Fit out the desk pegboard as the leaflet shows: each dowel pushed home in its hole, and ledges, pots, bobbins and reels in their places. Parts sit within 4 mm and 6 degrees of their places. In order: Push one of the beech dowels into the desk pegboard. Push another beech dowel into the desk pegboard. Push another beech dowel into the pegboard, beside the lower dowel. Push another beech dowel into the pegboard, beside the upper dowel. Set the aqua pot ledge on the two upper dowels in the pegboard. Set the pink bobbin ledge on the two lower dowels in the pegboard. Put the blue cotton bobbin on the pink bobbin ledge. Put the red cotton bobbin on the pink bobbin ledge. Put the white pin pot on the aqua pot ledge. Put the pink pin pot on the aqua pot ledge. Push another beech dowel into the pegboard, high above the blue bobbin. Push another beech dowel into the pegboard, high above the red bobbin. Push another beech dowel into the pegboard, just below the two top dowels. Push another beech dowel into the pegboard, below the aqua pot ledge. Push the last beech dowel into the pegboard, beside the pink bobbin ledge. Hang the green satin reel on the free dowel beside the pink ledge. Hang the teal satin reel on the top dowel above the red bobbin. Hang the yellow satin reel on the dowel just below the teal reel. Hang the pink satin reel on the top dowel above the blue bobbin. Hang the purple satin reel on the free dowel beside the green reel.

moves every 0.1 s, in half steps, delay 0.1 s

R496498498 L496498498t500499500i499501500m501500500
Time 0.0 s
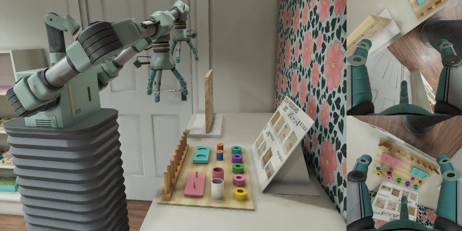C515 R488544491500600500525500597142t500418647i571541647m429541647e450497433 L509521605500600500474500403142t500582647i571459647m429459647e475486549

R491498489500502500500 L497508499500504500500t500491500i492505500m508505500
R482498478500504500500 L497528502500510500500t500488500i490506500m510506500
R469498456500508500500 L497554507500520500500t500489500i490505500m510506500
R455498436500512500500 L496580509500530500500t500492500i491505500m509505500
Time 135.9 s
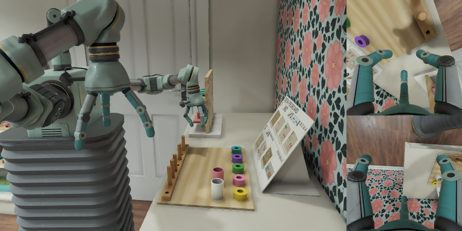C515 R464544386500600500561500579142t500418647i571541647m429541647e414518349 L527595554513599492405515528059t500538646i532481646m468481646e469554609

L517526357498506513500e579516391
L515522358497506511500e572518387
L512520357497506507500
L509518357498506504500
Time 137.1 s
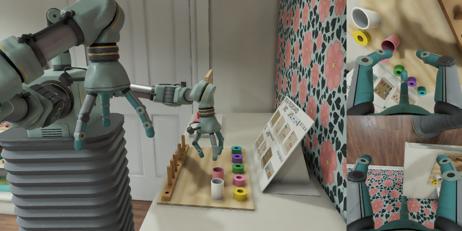C515 R464544385500600500561500579142t500418647i571541647m429541647e414517349 L531604486508599489408512537059t500538646i532481646m468481646e495559554

L493506357498504473500
L494504370498502473500
L495504391497502476500
L496504423499502482500
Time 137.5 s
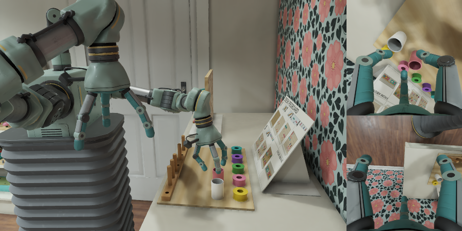C515 R464544385500600500561500579142t500418647i571541647m429541647e414517349 L530605462521597488411524538059t500538646i532481646m468481646e494561534

L498500457
hold
hold
hold
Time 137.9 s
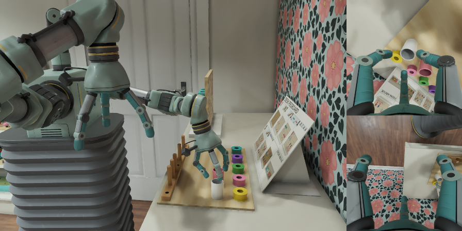C515 R464544385500600500561500579142t500418647i571541647m429541647e414517349 L530606452528595488413530539059t500538646i532481646m468481646e492561526

hold
hold
L497498502
L496498505
hold
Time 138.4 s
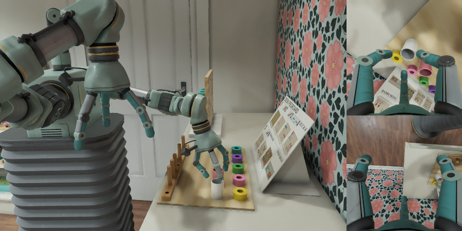C515 R464544385500600500561500579142t500418647i571541647m429541647e414517349 L530606452528595488413531539059t500538646i532481646m468481646e492561526

hold
hold
hold
L498504504
L498510504
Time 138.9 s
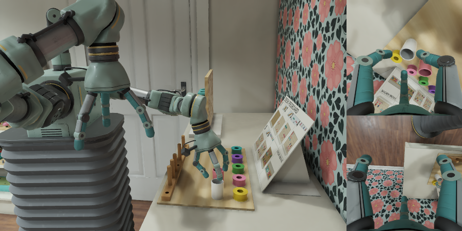C515 R464544385500600500561500579142t500418647i571541647m429541647e414517349 L530606452528595488413531539059t500538646i532481646m468481646e492562526

L498522504
L499528503
L498536504
L498540504
